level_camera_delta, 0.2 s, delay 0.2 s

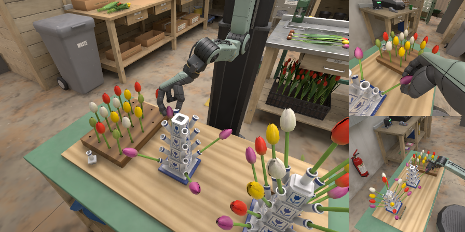R -24 479 577, -5 90 -43, -91 14 39, 22, tips 19 36 148, 31 77 150, 8 76 149, -13 50 71. Camera 1431, -1 66 76, 100 2 0

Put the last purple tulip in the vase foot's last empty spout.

R500502499500500500503t500498500i500501500m500501500r500500500
